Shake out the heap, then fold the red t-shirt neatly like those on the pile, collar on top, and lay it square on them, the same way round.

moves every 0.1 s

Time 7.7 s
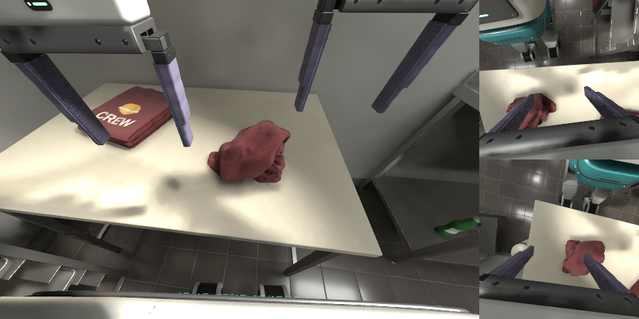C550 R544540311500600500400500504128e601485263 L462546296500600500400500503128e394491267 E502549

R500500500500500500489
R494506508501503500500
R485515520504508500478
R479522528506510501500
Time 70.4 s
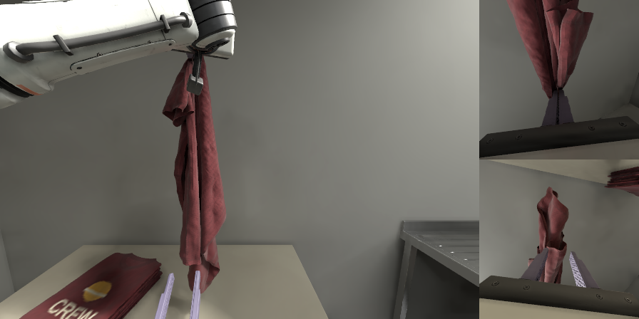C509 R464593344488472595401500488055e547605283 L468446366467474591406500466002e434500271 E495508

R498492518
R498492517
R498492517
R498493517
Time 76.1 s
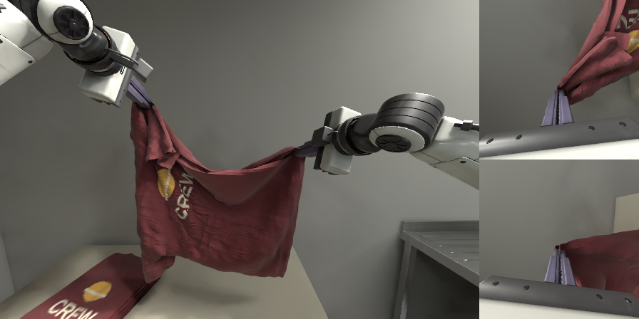C509 R544514369484524596471592473003e614537281 L434479367485522596477594475002e402520273 E495508

R521466510498500487500e492477499 L487513497497500489500
R520465510498499487500e490478500 L487513497497500490500
R520466510498499487500 L486514497496499490500
R521467511498499487500 L487514498496499489500
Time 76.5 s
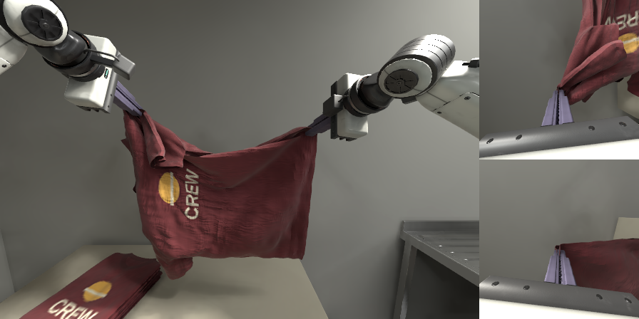C509 R553499373488530595489594469003e609526281 L428485366489529595492595470002e398524272 E495508

R519468510498499488500 L488512498497499490500
R512480505499500492500 L492507498498500494500
R504493501 L497502499
hold
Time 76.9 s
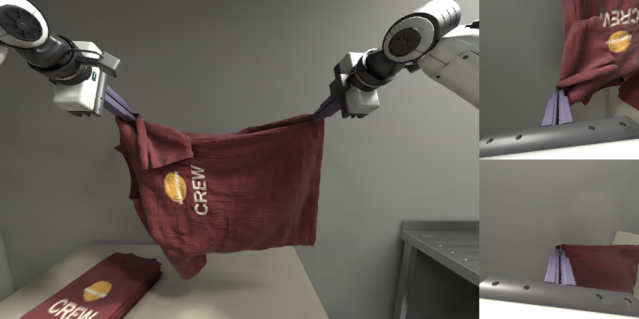C509 R559488377492534594503594466003e605520281 L424489365492534594503594466002e396526272 E495508

hold
hold
R500500500
hold
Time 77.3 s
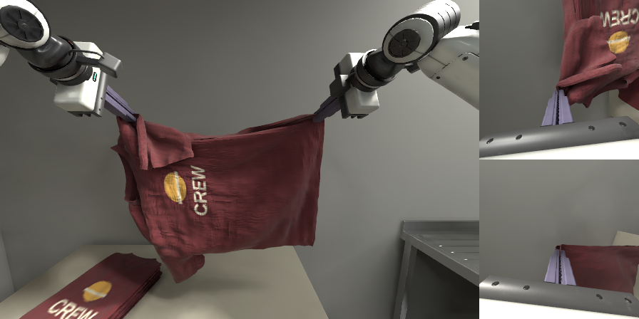C509 R559488377492534594503594466003e605521281 L424489365492534594503594466002e396526272 E495508

hold
hold
hold
hold
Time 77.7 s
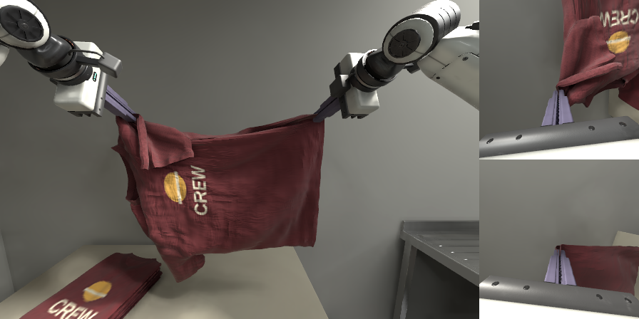C509 R559488377492534594503594466003e605521281 L424489365492534594503594466002e396526272 E495508

hold
hold
hold
hold
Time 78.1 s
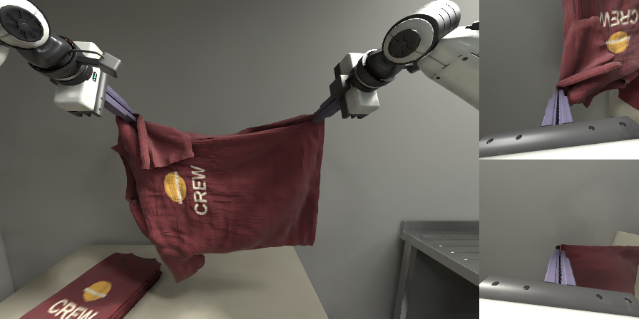C509 R559488377492534594503594466003e605521281 L424489365492534594503594466002e396526272 E495508

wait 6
R500499500 L498499500
R499495500 L489495499
R497487501 L481488499e495493492
R496471506 L485472505
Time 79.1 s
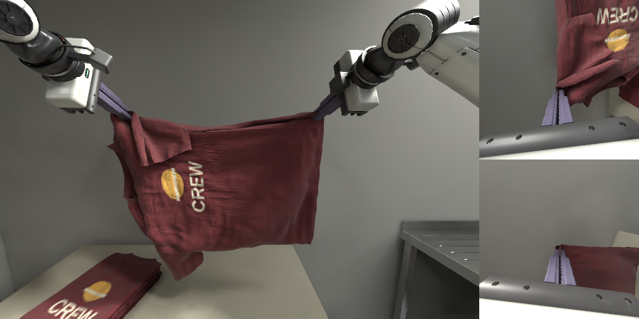C509 R559487377492534594503594466003e603519281 L420487365492535593503594466002e394524270 E495508

R498456513 L493456512
R500467512 L500467511501499500500
R502509501 L502508501
R502543491e537530497 L500543492
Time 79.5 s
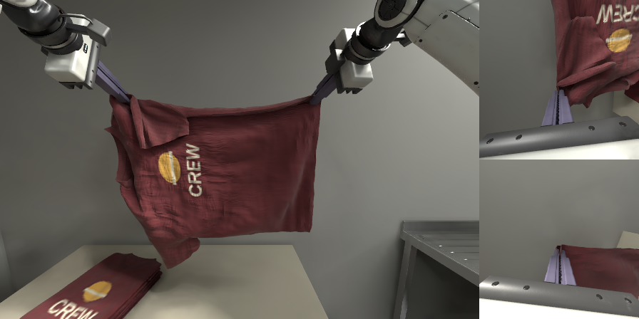C509 R558477380492534594503594466003e595513283 L418477368491534594503594466002e401518271 E495508

R502557488e542536494 L500557489
R501554488e533531493 L501553488
R500516496 L501515495
R500472506 L500471505
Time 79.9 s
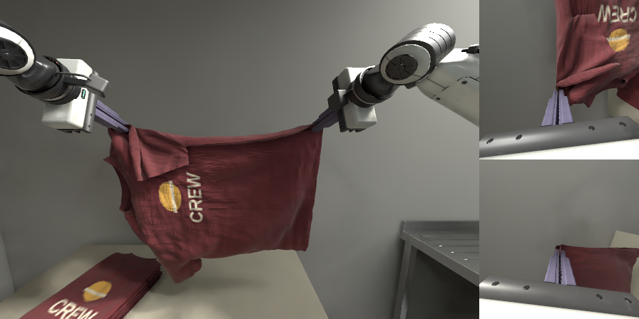C509 R559494377492533594503594467003e608524281 L418495364491533594503594467002e390531269 E495508

R499449510 L500449510
R499445511 L499446512e535456502
R500463508 L498463508
R502506499 L499506498
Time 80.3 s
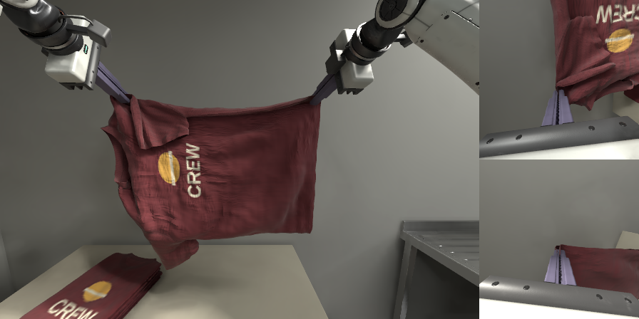C509 R558474381491535593503594465003e592511283 L418474368492535593504594465002e403515271 E495508

R503543492 L500543491
R503558490e542537494 L500558490
R502554489e534530491 L501554489
R501515496 L500515495
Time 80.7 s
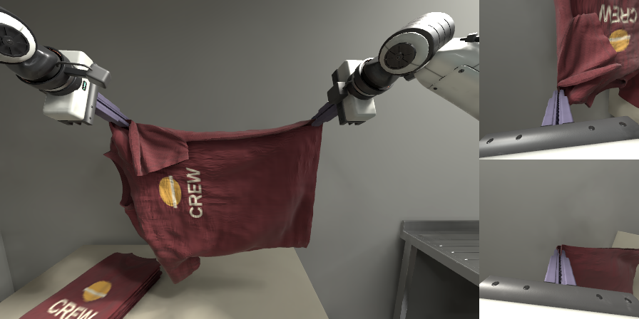C509 R559492377492533594503594467003e608524280 L418492365491533594503594467002e390531269 E495508

R500470507 L498469507
R499447512 L499446513
R499449513 L499450513e533459502
R501491509 L499491508
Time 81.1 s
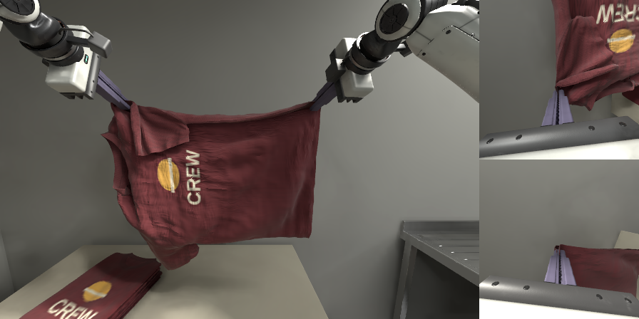C509 R558477381491535593503594465003e595513283 L418478368492535593504594465002e401517271 E495508

R501540503 L499539503
R502550503 L499550503
R501526502 L500525502
L499504498
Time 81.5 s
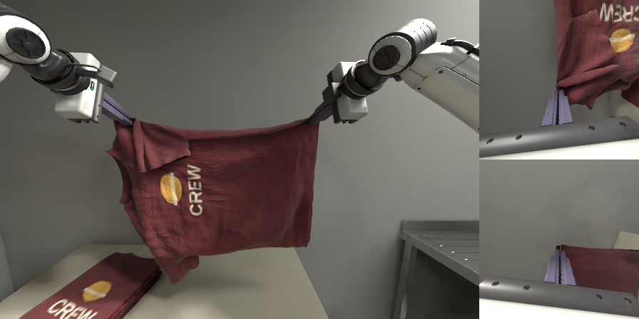C509 R558491382492534594503594467003e603522283 L418491369491533594503594467002e394528271 E495508

L499499497
hold
hold
hold
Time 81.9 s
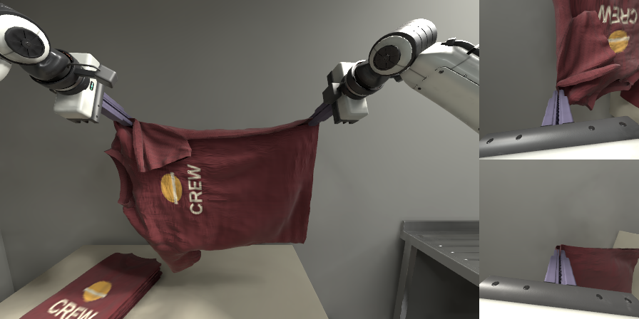C509 R558491382492534594503594466003e603522283 L418491369491534594504594466002e394528271 E495508

L500500499
hold
R501500500
hold
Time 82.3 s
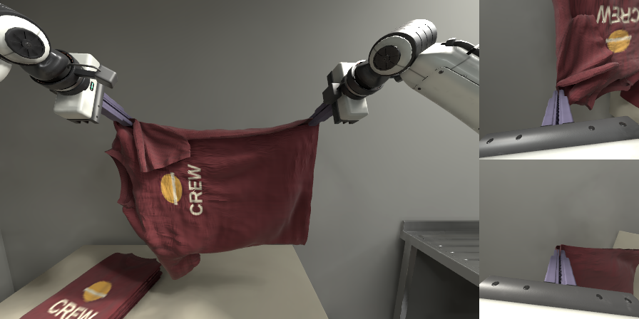C509 R558491382492534594503594466003e603522283 L418491369491534594503594466002e394528271 E495508

hold
L500500500
R500502505e501499498 L499502505
R500505510501500500500 L499505510501500500500
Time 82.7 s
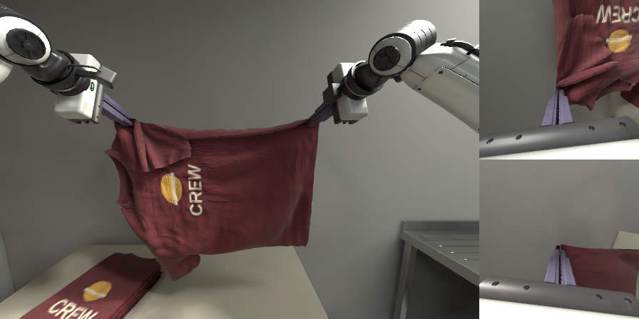C509 R558491382492534594503594466003e603522283 L418491369491534594504594466002e394528272 E495508

R499507513502500500500 L499507513
R499508515502500500500 L499508514502500500500
R498509516502500500500 L499509516
R498509517502500500500 L498510518502500500500
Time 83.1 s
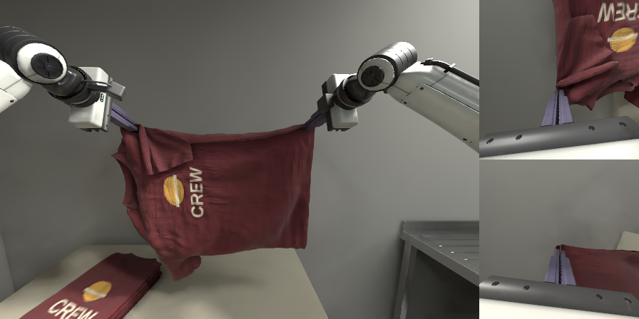C509 R558495389492532595503595469003e602524285 L417495376492532594503595468002e395531273 E495508

R499511519502500500500 L498510519503500501500
R498511520503500500500 L499511519503500501500e500507503
R498511520503500500500 L498512520e501506502
R498511520503500500500 L497512521502500500500
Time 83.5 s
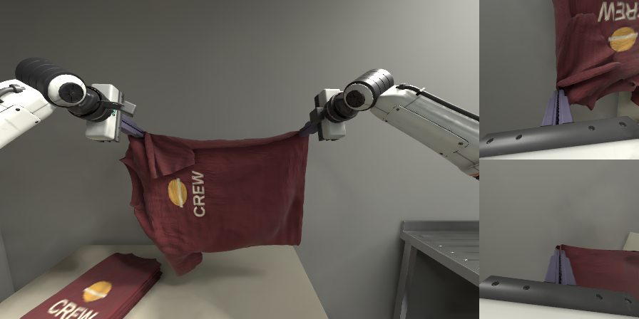C509 R557500397491528596503596472003e600527288 L416500385491529595503596471002e395534275 E495508

R499512521 L498512521503500500500
R499512521502500500500 L499511521503500500500
R498511520503500500500 L498511520503500500500
R498510520503500500500 L498511519
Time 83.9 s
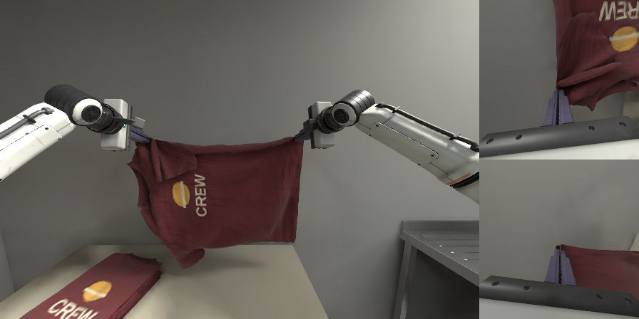C509 R556505407491525596503597475003e597531291 L415505394492525596502597475002e398538278 E495508

R499511519502500500500 L498511518502499500500
R499510518502500500500 L498510518503499500500
R499509516502500500500 L499508517
R498508514502500500500 L499508515502500500500
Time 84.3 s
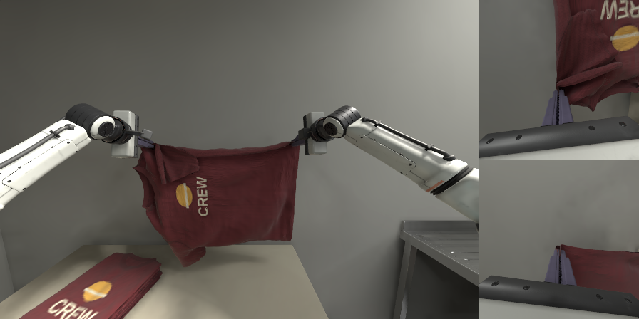C509 R555509415491523597502597478003e594533294 L415510403491523597503597478002e401540280 E495508

R499507513502501500500 L499507512
R500506511 L499506510
R499503506501500500500 L499503506501500500500
R500500501
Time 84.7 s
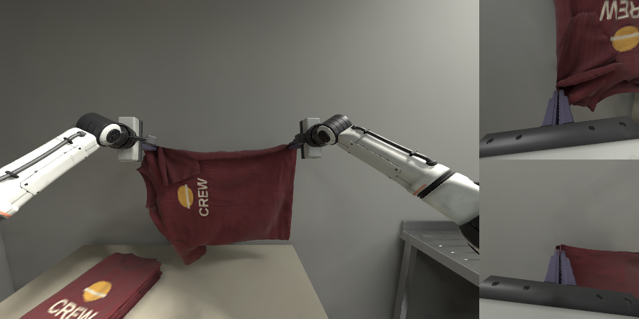C509 R555512419492521597502598479003e591535295 L414513407491521597502598479002e403541282 E495508

R501499499
hold
E500502
E502518
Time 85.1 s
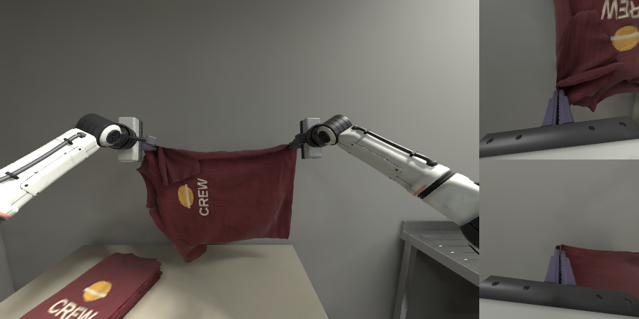C509 R555512419492521597502598480003e591535295 L414513407491521597502598479002e403542282 E495508

E507548
E512580
E515601
E515604
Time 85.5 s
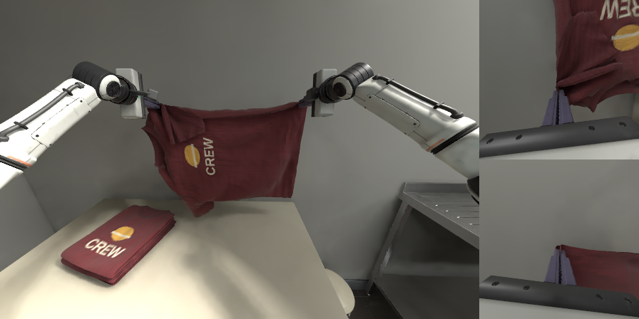C525 R563505416496521598501598479003e594528291 L422506410495521598502598479002e405535285 E497524

E513587
E508556
hold
hold
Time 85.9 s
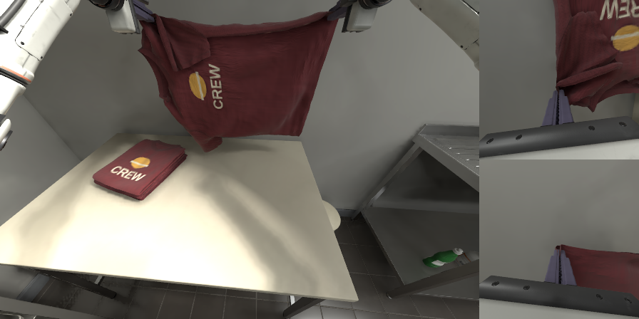C542 R572498415500521598500598479003e597521288 L431499415500521598501598479002e408528291 E500541

hold
hold
hold
hold
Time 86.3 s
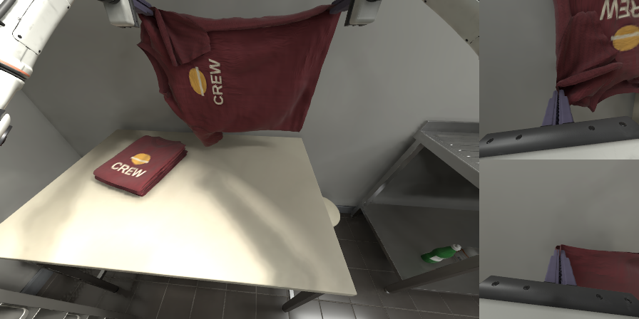C543 R572498415500521598500598479003e597520288 L431498415500521598501598479002e408527292 E500542

hold
hold
hold
hold
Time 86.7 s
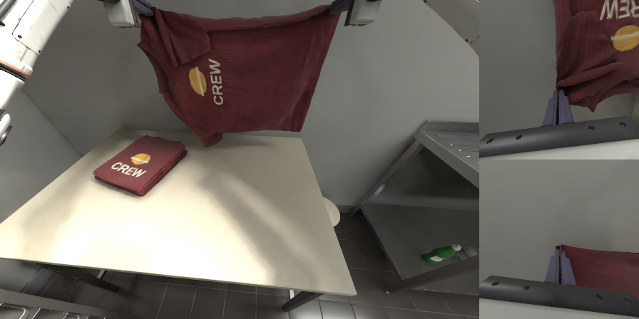C543 R572498415500521598500598479003e597520288 L431498415500521598501598479002e408527292 E500542

hold
hold
hold
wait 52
R500510495499500500500 L500509495499500500500
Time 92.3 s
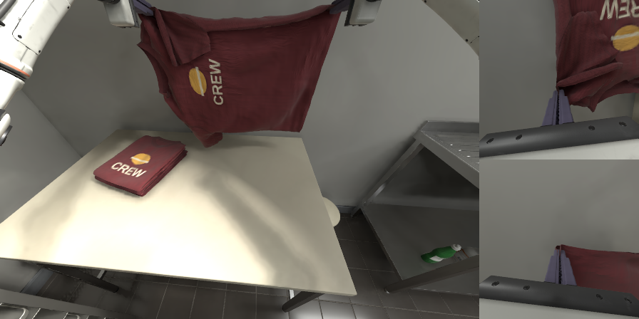C543 R572498414500521598500598479003e597520288 L431499415500521598501598479002e408527292 E500542

R500520490497500500500 L500519490498500500500e485510494
R500524488497500500500e517507491 L499524488497500500500
R500523487497500500500e515506493 L499524487496500500500
R500523483495500500500e516507490 L500524483495500500500
